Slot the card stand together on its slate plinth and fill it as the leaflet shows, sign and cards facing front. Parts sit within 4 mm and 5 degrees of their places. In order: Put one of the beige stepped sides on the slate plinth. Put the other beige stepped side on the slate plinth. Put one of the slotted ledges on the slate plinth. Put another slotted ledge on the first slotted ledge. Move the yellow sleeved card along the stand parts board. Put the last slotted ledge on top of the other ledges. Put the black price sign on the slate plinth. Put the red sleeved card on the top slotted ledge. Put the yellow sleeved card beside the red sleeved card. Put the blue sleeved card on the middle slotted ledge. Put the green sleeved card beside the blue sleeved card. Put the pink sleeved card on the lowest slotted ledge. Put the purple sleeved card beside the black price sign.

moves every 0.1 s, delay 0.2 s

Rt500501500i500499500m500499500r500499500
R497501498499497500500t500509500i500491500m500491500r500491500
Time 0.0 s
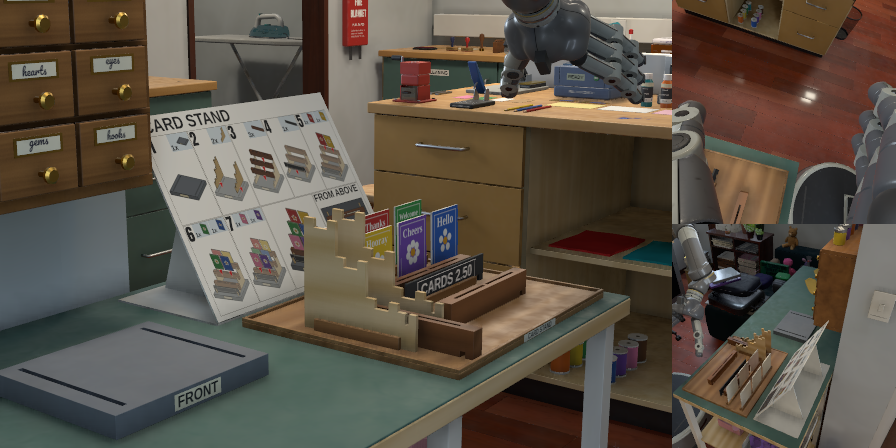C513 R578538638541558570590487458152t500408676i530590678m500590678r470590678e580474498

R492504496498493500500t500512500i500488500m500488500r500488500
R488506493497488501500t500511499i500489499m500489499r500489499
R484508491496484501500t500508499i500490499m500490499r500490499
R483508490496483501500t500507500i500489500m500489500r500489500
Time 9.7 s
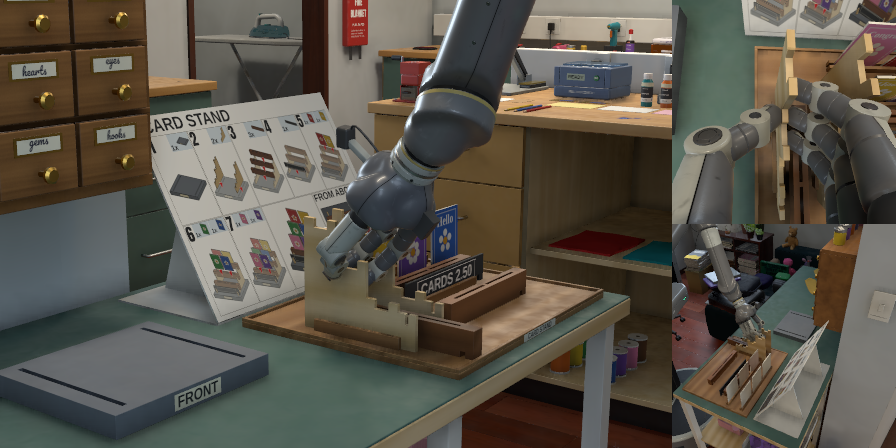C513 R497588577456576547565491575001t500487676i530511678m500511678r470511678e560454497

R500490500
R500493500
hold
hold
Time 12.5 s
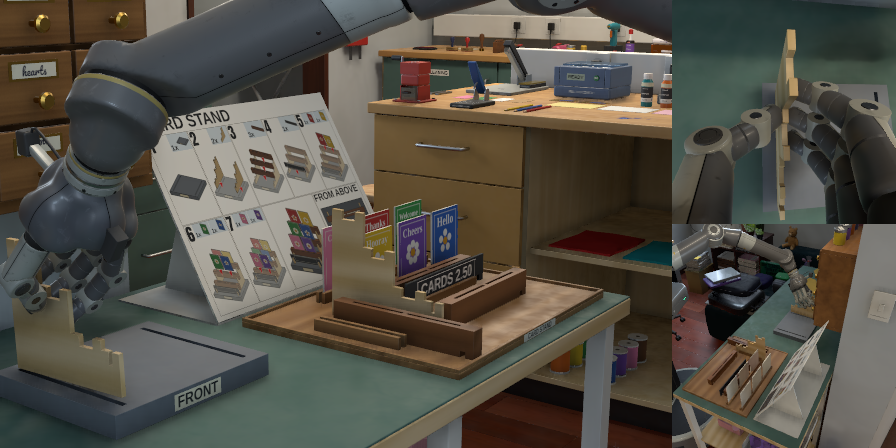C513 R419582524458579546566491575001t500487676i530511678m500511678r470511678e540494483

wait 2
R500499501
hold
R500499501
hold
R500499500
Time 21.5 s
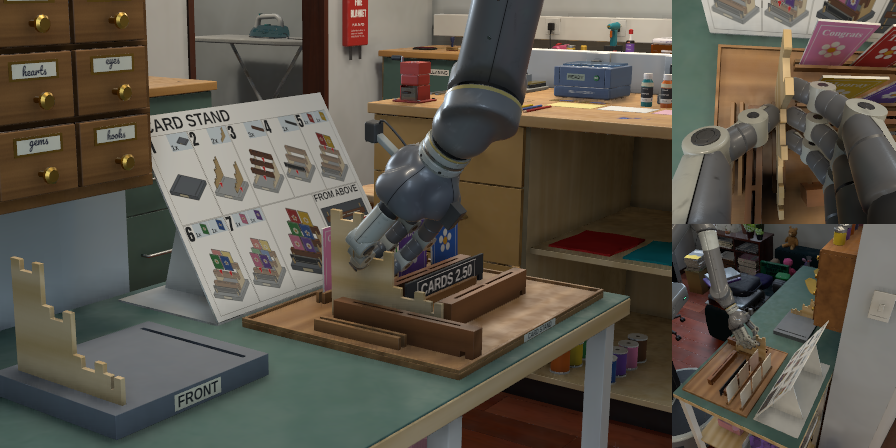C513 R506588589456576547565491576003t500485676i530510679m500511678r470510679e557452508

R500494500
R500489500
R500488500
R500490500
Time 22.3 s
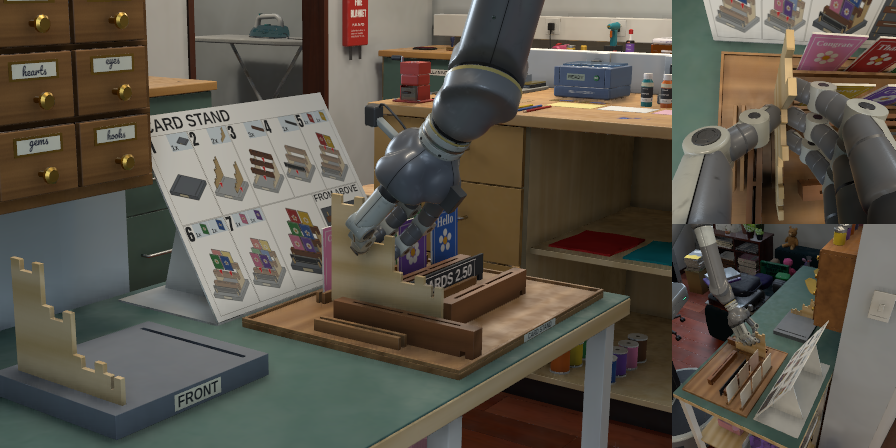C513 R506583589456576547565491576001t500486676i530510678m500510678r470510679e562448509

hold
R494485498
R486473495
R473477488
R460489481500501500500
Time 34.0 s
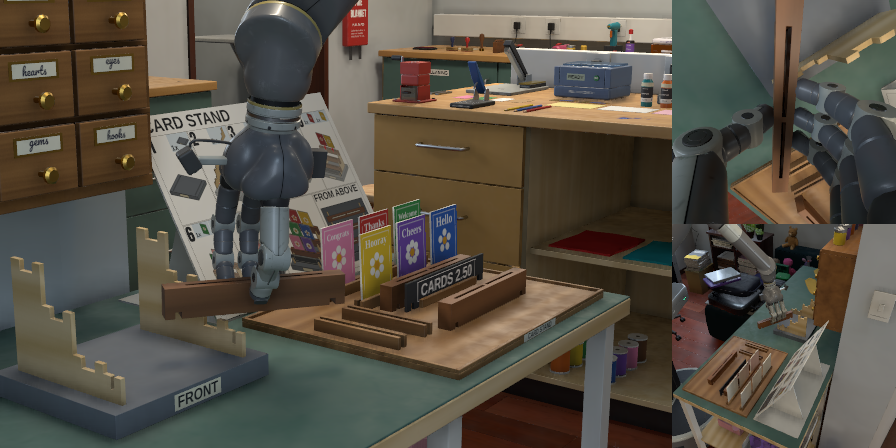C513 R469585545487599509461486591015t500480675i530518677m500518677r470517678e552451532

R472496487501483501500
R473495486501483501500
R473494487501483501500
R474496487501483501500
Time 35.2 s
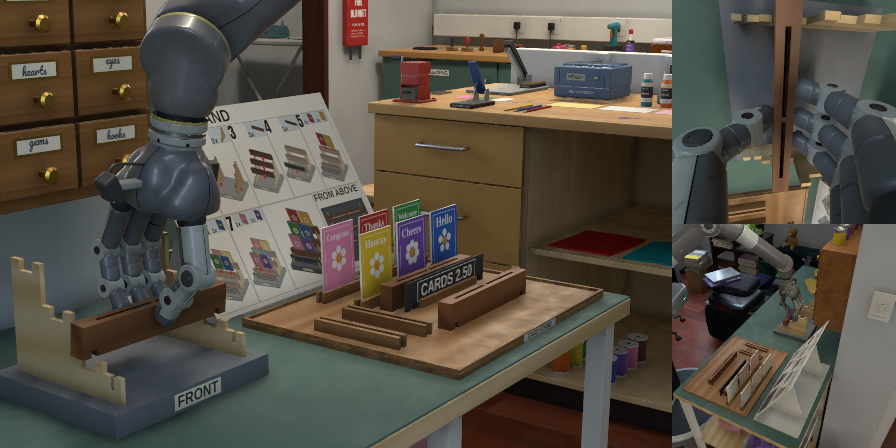C513 R446587533482598505422483561015t500480675i530517677m500517677r470517678e540465533

R501501501500500501500
R501503501501500501500e500500502
R501505500
R501506499
R501505500
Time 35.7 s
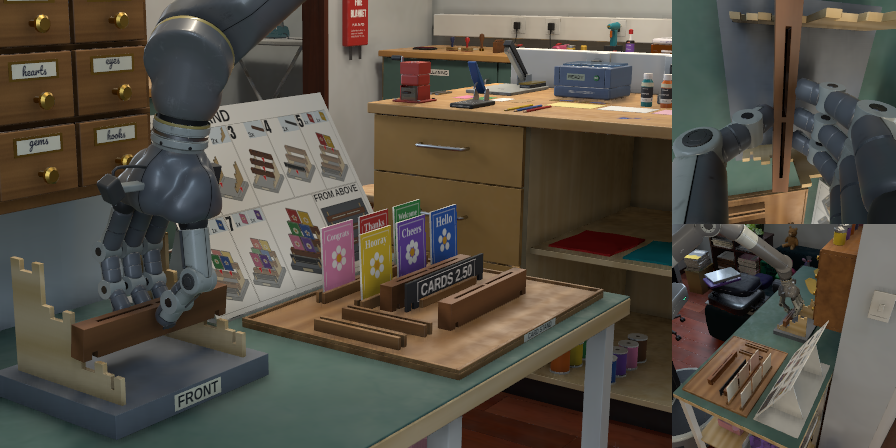C513 R446588533481598505422482561015t500480675i530517677m500517677r470517678e540465534

R500504500
R501503500
R502502499499500499500
R501502499498500497500
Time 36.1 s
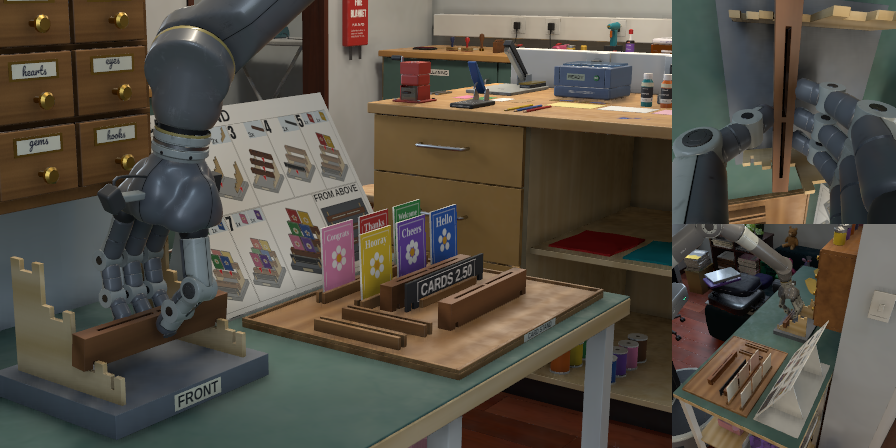C513 R446591533481598506422482560015t500480675i530517677m500517677r470517678e539466534

R499503500496500495500
R498505501495500495500
R499506502496501495500
R499504501497500496500
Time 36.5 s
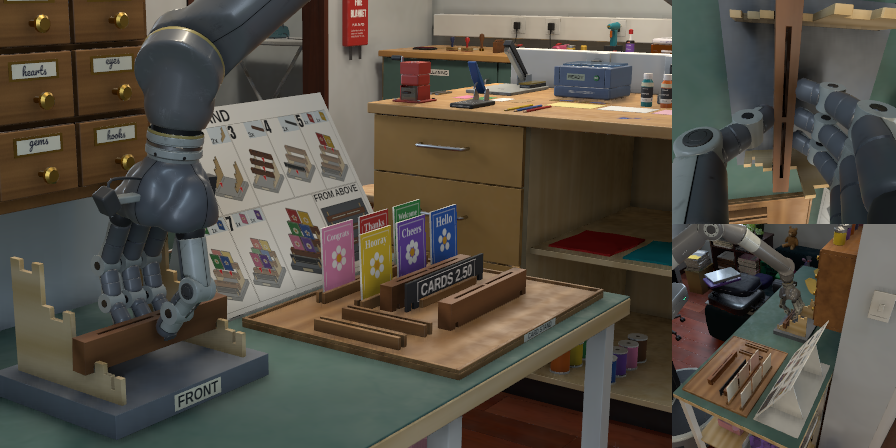C513 R446592533487599501422489561014t500480675i530518677m500518678r470518678e537469537

R499502500
R500501500
hold
hold
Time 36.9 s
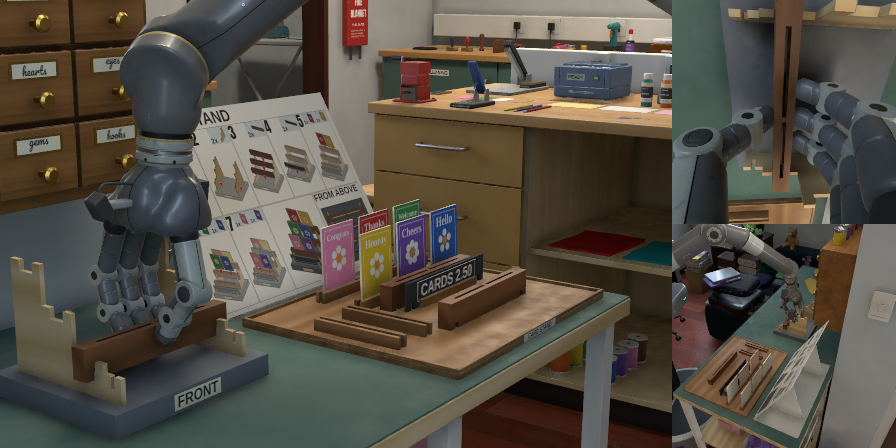C513 R445593533491600498421494561014t500480675i530518677m500518678r470518678e535472539

Rt500510496i500495498m500495498r500495498
Rt500501500i500499500m500499500r500499500
Rt500498500i500501500m500501500r500501500
Rt500497500i500503500m500503500r500503500
Rt500497500i500504500m500504500r500504500
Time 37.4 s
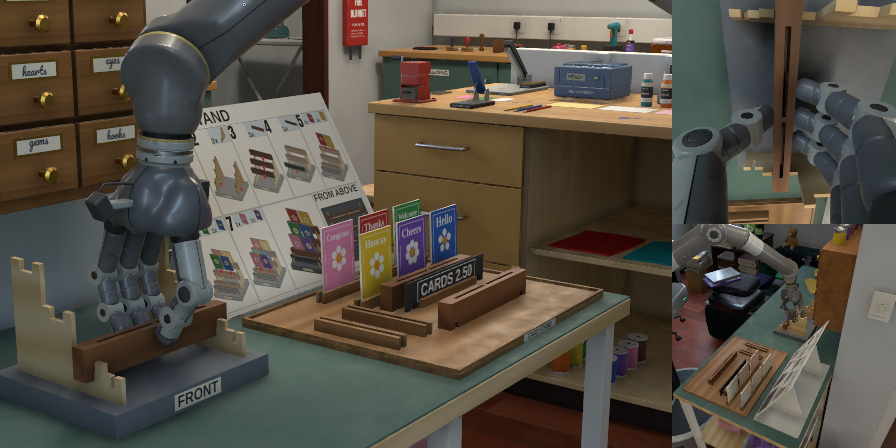C513 R445593533491600498421494561017t500478676i530519678m500519678r470519678e535472539

Rt500497500
Ri500503500m500503500r500503500
Rm500502500
Rt500499500i500502500m500502500r500502500
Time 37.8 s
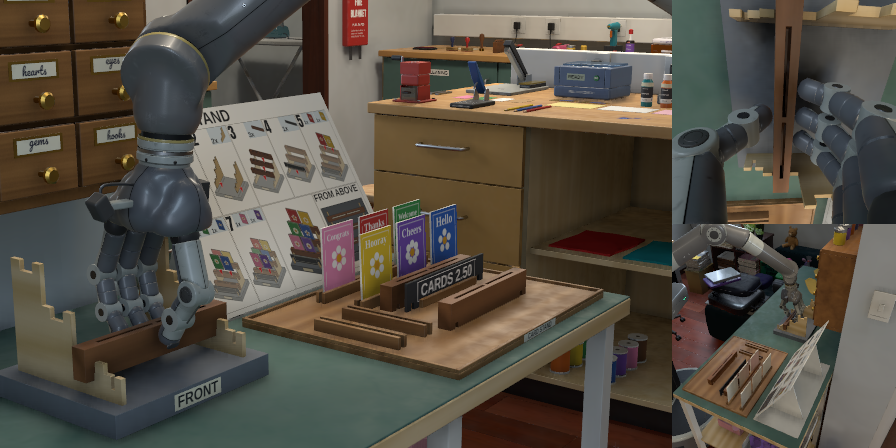C513 R445593533491600498421494561025t500475676i530523678m500523678r470523678e535472539

Rt500499500
Rt500499500
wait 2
R500486500
R502471500
R511463506
R521465513499500501500
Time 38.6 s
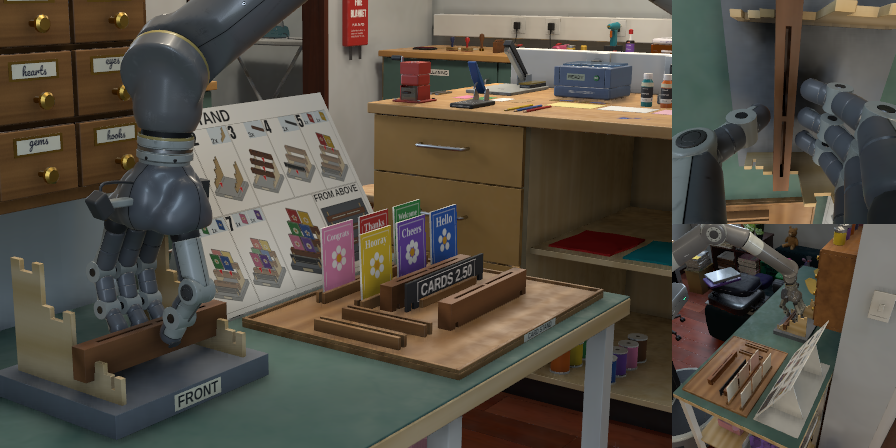C513 R445589533490600498421493561027t500474676i530524678m500524678r470524678e538468539

R530479521498500502500
R538496527498500502500
R541506529498500502500
R541508530498500503500
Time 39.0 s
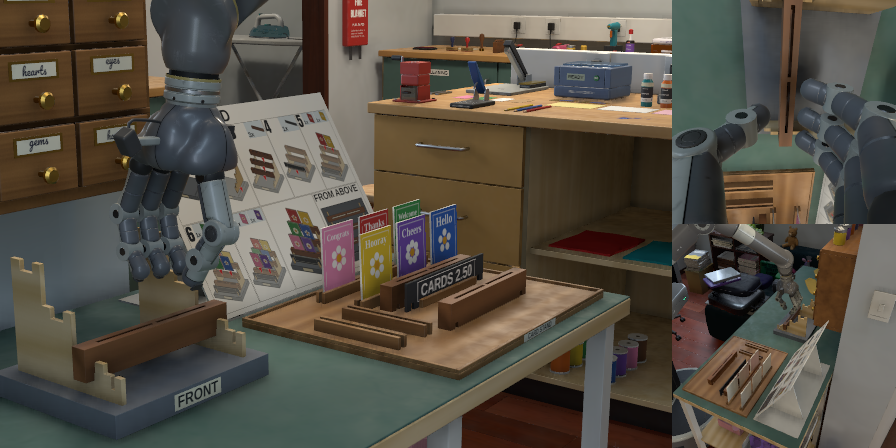C513 R456578540488599497422492562027t500474676i530524678m500524678r470524678e549455544

R541509530498500503500
R541509531498500502500
R541509530498500502500
R541508530498500502500
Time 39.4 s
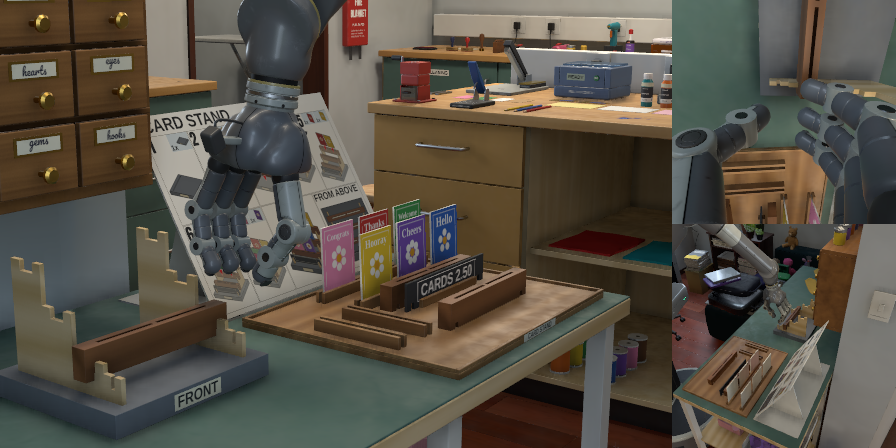C513 R474581553483598494422490562027t500474676i530524678m500524678r470524678e560447553

R541508530498500503500
R541508530498500503500
R542508529498501502500
R541507529498501502500
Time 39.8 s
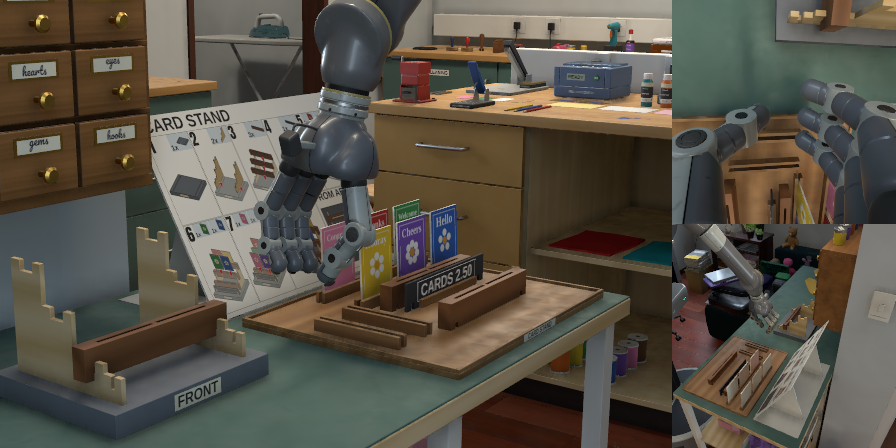C513 R492585566478597491422488562027t500474676i530524678m500524678r470524678e572442563

R540507528498500503500
R540507528498500503500
R541506528498500502500e526498519
R541506529498500502500e524498515
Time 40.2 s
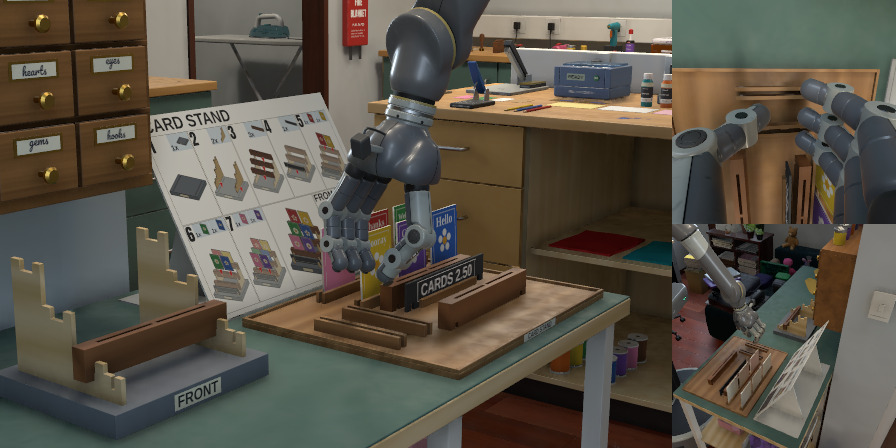C513 R510588579474596489423486563027t500474676i530524678m500524678r470524678e584441574

R540506528498500503500e524500516
R541507529498500503500e526502518
R541507529498500503500
R540508528498499502500
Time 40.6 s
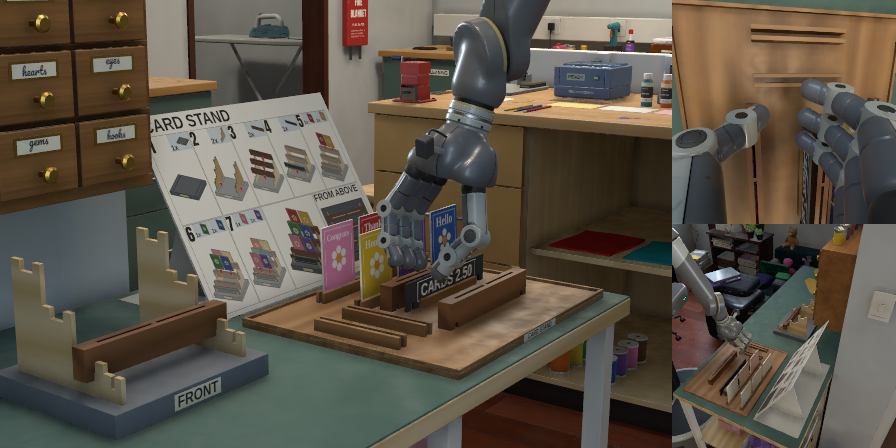C513 R528591592469594486424484563027t500474676i530524678m500524678r470524678e596440582

R533508523499500502500
R523507517
R512504509500500500500
hold
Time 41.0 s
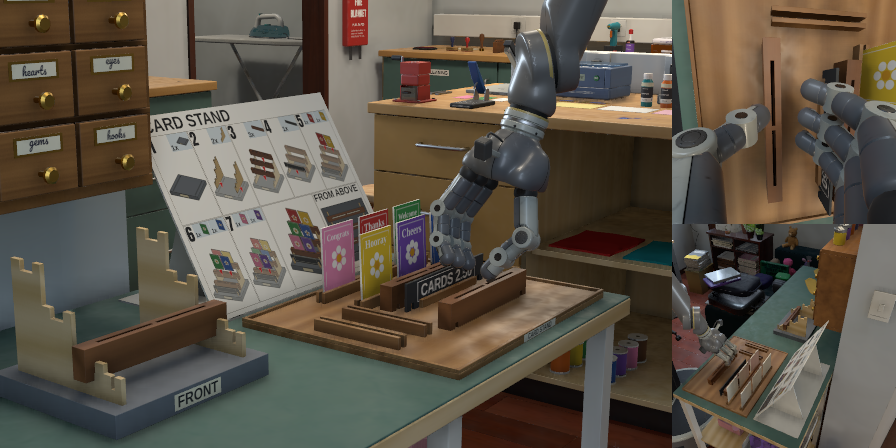C513 R544594603466593484425483564027t500474676i530524678m500524678r470524678e608443590

R500500500500500500500
hold
hold
R500510500
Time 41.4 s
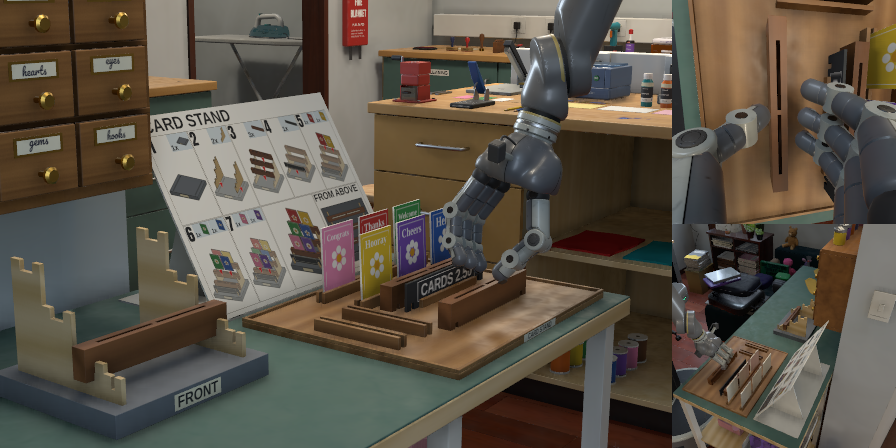C513 R546595604465592484425483563027t500474676i530524678m500524678r470524678e609444590

R500520500
R500521500
R500517500
R500510499
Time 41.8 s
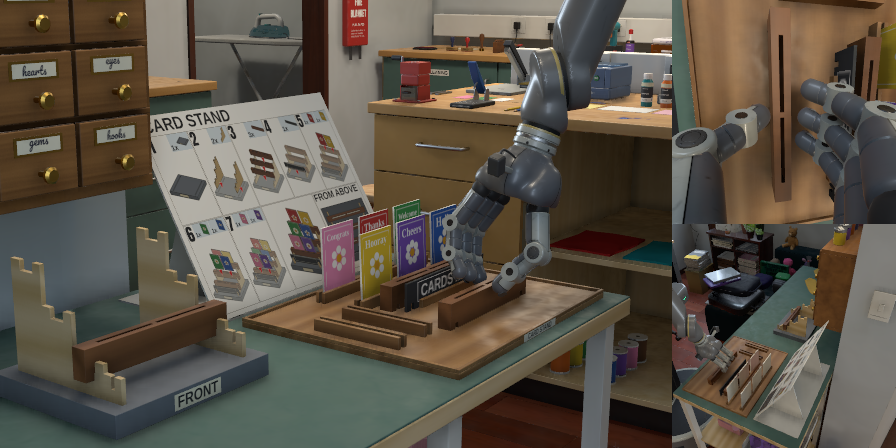C513 R546601605466592484425483563027t500474676i530524678m500524678r470524678e608447595

hold
hold
Rt500504500i500497500m500496500r500496500
R500500500t500509500i500490500m500490500r500495500
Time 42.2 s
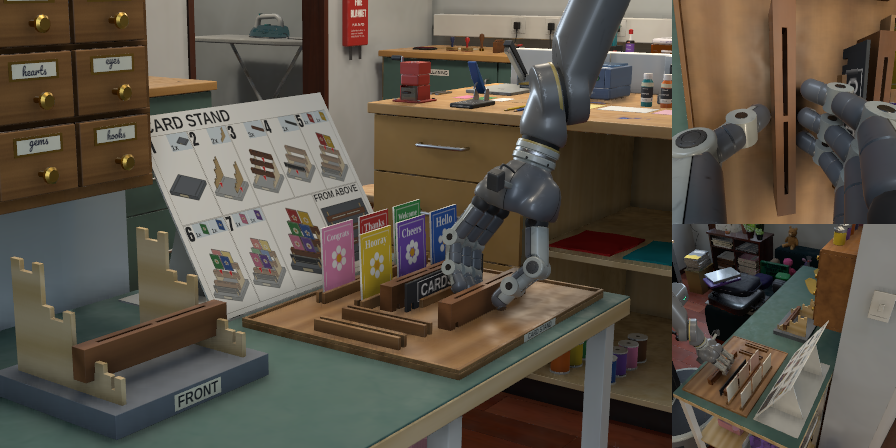C513 R546604604465592484425483563027t500474676i530524678m500524678r470524678e608451599

Rt500504500m500495500r500495500
Rt500504500i500496500m500495500r500495500
Rt500499500i500501500m500501500r500495500
Rt500504498i500498499m500498499r500499499
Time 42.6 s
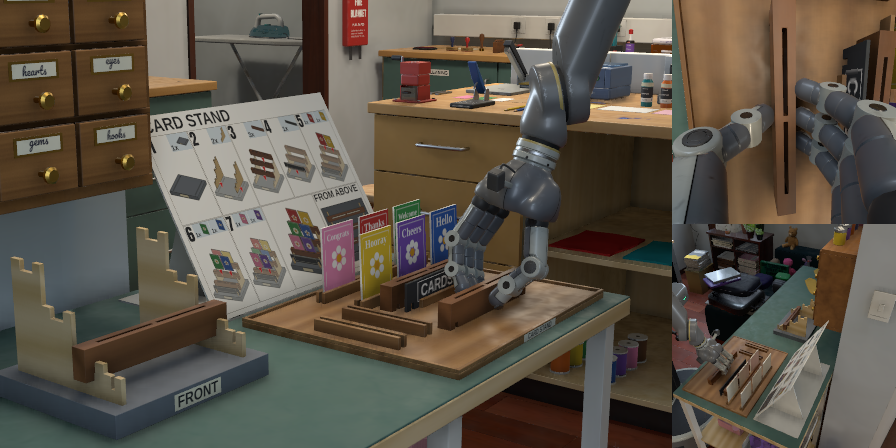C513 R546604604465592484425483563018t500478676i530518678m500519678r470519678e608450599

Rt500512496i500493498m500494498r500496498
Rt500519492i500488496m500490496r500492496
R500499500t500521491i500488496m500489496r500490496
R500494500
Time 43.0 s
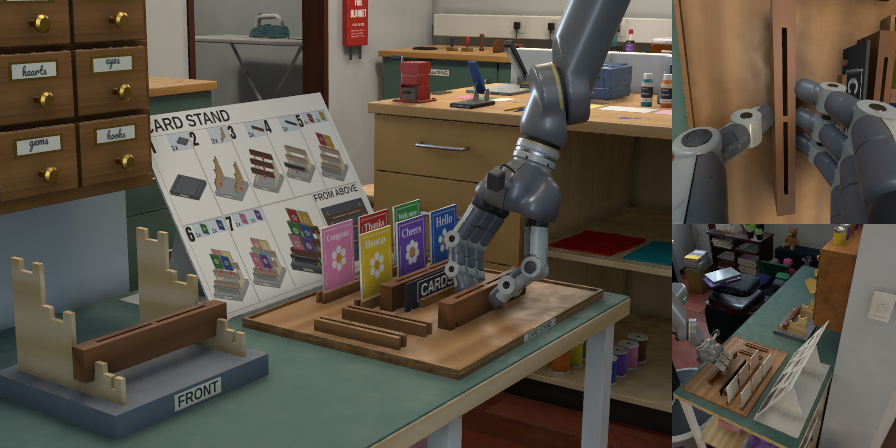C513 R546604604465592484425483563015t500479676i530517678m500518678r470518678e608451599

R500489500
R500488500
R500489500
hold
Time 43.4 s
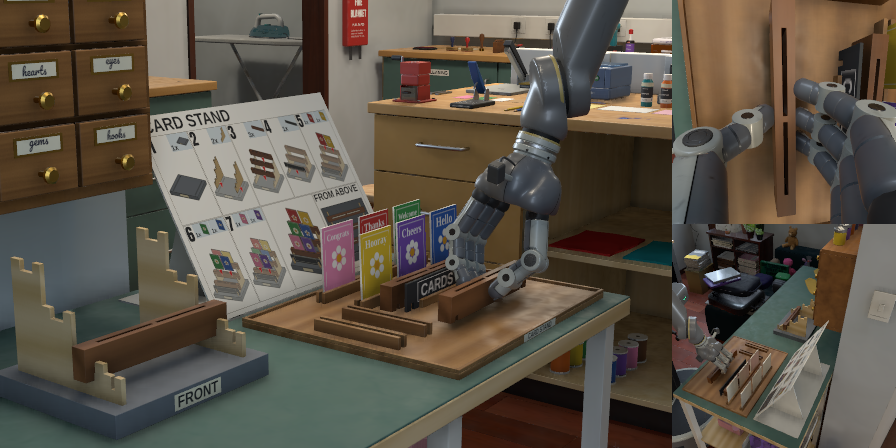C513 R546601604465593484425483563015t500480675i530517678m500518678r470518677e608448596

R500498500
hold
hold
R492491496
R483483490
